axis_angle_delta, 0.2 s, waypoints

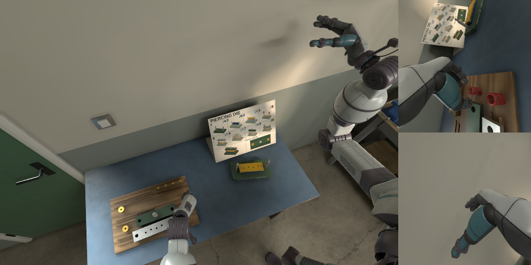R 622 -470 741, 93 36 0, 36 -93 6, 119, tips 21 -14 152, 30 130 154, 6 130 155. L 692 214 84, 48 11 -87, -23 97 0, 44, tips 21 -26 153, 33 -90 154, 9 -90 154. Base. Camera 418 318 1156, 41 -37 -83, -71 -71 -3

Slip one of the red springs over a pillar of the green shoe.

right position: 0.0 0.0 0.0; thumb: 0.0 0.0 0.0; index: 0.0 0.0 0.0; middle: 0.0 0.0 0.0
left position: 0.0 -0.1 -1.6; rotation: -0.38 -0.57 -0.73 0.7; gripper: 4.4; thumb: 0.0 0.0 0.0; index: 0.0 0.0 0.0; middle: 0.0 0.0 0.0
base: 0.0 0.0 0.0
